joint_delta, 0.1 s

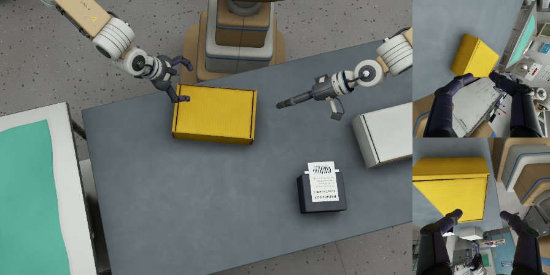R joints 94 46 -94 105 -60 23 -21, 373 -162 153, -10 55 -83, -99 3 14, 72, tips 0 -44 146, 0 44 147. L joints 97 51 -106 109 -28 15 -84, 428 114 184, 16 -77 -62, 45 -50 74, 30, tips 0 24 146, 0 -23 146. Torso joints 514. Base. Camera 807 -81 1280, -24 -2 -97, -6 100 0

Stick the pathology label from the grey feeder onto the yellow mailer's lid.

R500500500500500500500499t500500500i500500500 L487508506484500515542491t500493498i500509497 B500500500
